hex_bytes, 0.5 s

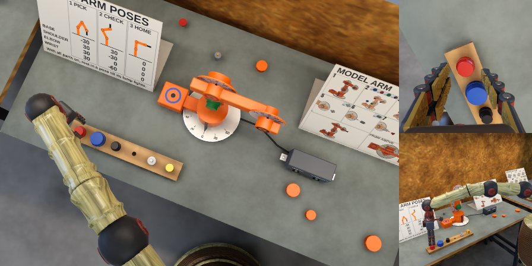R -406 1325 242, 0 100 0, 66 0 75, 52. Base. Camera 1417, 0 99 17, 100 0 0

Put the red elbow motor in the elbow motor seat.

7F67FB8BE81680E800A71800800800
